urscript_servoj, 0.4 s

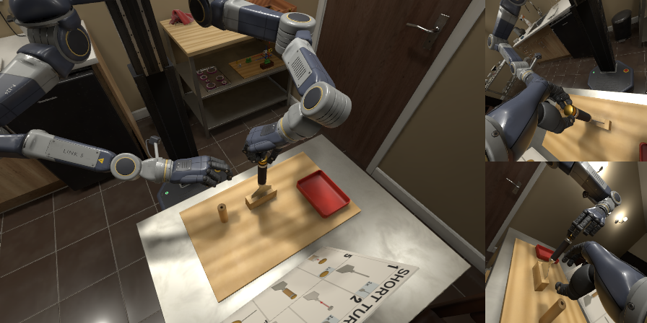R joints 46 74 -116 95 12 10 56, 488 9 973, 24 52 -82, 34 74 57, 43, tips 15 18 124, 24 77 125, 6 76 125, -10 40 66, -21 39 60. L joints 19 86 -85 43 118 -105 -110, 533 125 1041, 0 0 -100, 75 67 0, 20, tips 15 -29 124, 24 -65 125, 6 -64 125, -10 -40 62, -21 -39 56. Torso joints 643. Base. Camera 858 -103 1521, -56 28 -78, 49 87 -4
servoj([0.7982, 1.2974, -2.0168, 1.6507, 0.2038, 0.1661, 0.9725]) # right
rq_move(140) # right
set_thumb([0.015, 0.018, 0.124]) # right
set_index([0.024, 0.077, 0.125]) # right
set_middle([0.006, 0.076, 0.125]) # right
set_ring([-0.010, 0.040, 0.066]) # right
set_little([-0.021, 0.039, 0.060]) # right
servoj([0.3340, 1.5056, -1.4753, 0.7457, 2.0598, -1.8365, -1.9182]) # left
rq_move(202) # left
set_thumb([0.015, -0.029, 0.124]) # left
set_index([0.024, -0.065, 0.125]) # left
set_middle([0.006, -0.064, 0.125]) # left
set_ring([-0.010, -0.040, 0.062]) # left
set_little([-0.021, -0.039, 0.056]) # left
set_torso([0.643])
set_base([0.000, 0.000, 0.0000])

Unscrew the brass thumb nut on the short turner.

servoj([0.7994, 1.2960, -2.0171, 1.6514, 0.2030, 0.1659, 0.9713]) # right
rq_move(139) # right
set_ring([-0.010, 0.040, 0.065]) # right
servoj([0.5899, 1.4604, -1.4465, 1.0993, 2.0401, -1.4615, -1.3253]) # left
rq_move(243) # left
set_thumb([0.017, -0.047, 0.119]) # left
set_index([0.023, -0.055, 0.123]) # left
set_middle([0.006, -0.057, 0.122]) # left
set_ring([-0.010, -0.040, 0.058]) # left
set_little([-0.021, -0.040, 0.053]) # left
set_base([0.000, 0.000, -0.0001])
